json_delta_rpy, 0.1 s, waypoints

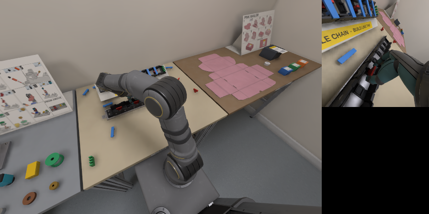R 456 51 880, 0 1 -100, -1 -100 -1, 21, tips 12 16 105, 12 61 105, 5 38 53. Base. Head -27 52. Camera 7 124 1375, 55 -29 -78, -46 -89 0

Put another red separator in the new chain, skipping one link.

{"arm": {"position": {"x": -0.3, "y": 0.1, "z": 0.4}, "rotation": {"roll": -0.4, "pitch": 0.2, "yaw": 0.5}, "grip": 0.31, "thumb": {"thumb_x": 0.0, "thumb_y": -3.0, "thumb_z": 0.0}, "index": {"index_x": 0.0, "index_y": 4.4, "index_z": 0.0}, "middle": {"middle_x": 0.0, "middle_y": -1.0, "middle_z": 5.0}}, "base": {"forward": 0.5, "left": 0.0, "turn_left": 0.0}, "head": {"pan": 0.3, "tilt": 0.0}}
